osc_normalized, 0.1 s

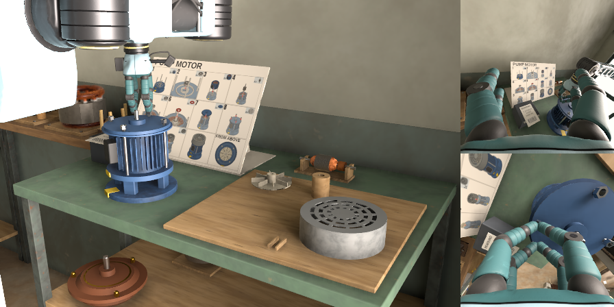R 456 50 191, 1 -1 -100, -83 -55 0, 0, tips 20 -6 131, 19 7 130, -19 5 130, -19 -6 130. L 412 366 404, 80 -60 -7, -55 -77 31, 112, tips 19 66 131, 19 -66 131, -19 -66 131, -19 66 131. Base. Camera -441 -784 472, 80 51 -32, 54 -84 -1

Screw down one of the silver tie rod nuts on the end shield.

[0.027, 0.002, 0.000, -0.001, 0.002, -0.349, 1.00, 0.000, 0.000, 0.000, 0.000, 0.000, 0.000, 0.000, 0.000, 0.000, 0.000, 0.000, 0.000, 0.000, 0.000, 0.000, 0.000, 0.000, 0.000, -1.00, 0.000, 0.000, 0.000, 0.000, 0.000, 0.000, 0.000, 0.000, 0.000, 0.000, 0.000, 0.000, 0.000, 0.000, 0.000]
